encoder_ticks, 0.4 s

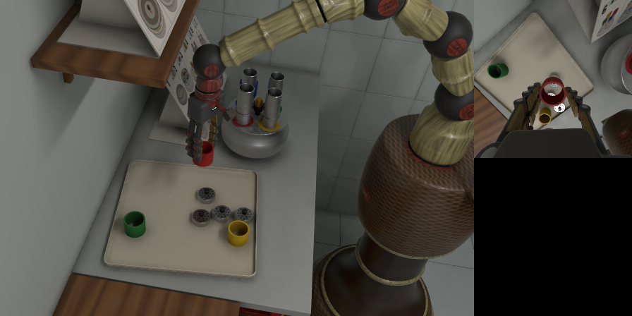R joints 1 30 23 68 0 58 48, 731 -10 198, 1 0 -100, -76 -65 0, 56. Torso joints 251. Camera 883 1023 1168, -17 -70 -69, -98 15 9
2058,2391,2307,2822,2047,2712,2598,56,251

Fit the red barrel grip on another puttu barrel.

2121,2293,2307,2891,2045,2747,2525,47,251
